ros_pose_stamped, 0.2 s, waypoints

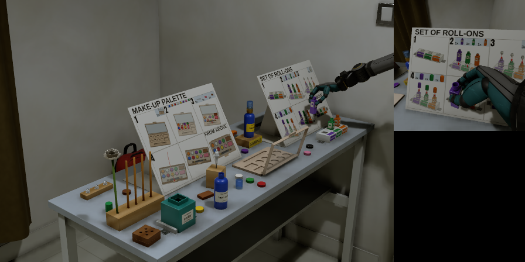R 614 -79 148, 19 66 -72, 97 -25 3, 16, tips 12 24 104, 17 53 105, 4 53 105. Base. Camera -245 1762 739, 59 -73 -34, -78 -63 0
pose: {position: {x: 0.6140, y: -0.0794, z: 0.1479}, orientation: {x: -0.731, y: -0.572, z: -0.303, w: 0.217}}
gripper: {position: 0.0161}
thumb: {thumb_x: 0.0123, thumb_y: 0.0243, thumb_z: 0.1041}
index: {index_x: 0.0174, index_y: 0.0526, index_z: 0.1053}
middle: {middle_x: 0.0035, middle_y: 0.0534, middle_z: 0.1049}
base: {forward: 0.0000, left: 0.0000, turn_left: 0.000}

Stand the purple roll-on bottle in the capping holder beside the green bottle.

pose: {position: {x: 0.5665, y: -0.0762, z: 0.0997}, orientation: {x: -0.672, y: -0.638, z: -0.290, w: 0.240}}
gripper: {position: 0.0015}
thumb: {thumb_x: 0.0146, thumb_y: 0.0393, thumb_z: 0.0992}
index: {index_x: 0.0169, index_y: 0.0418, index_z: 0.1017}
middle: {middle_x: 0.0037, middle_y: 0.0487, middle_z: 0.1031}
base: {forward: 0.0000, left: -0.0002, turn_left: 0.000}
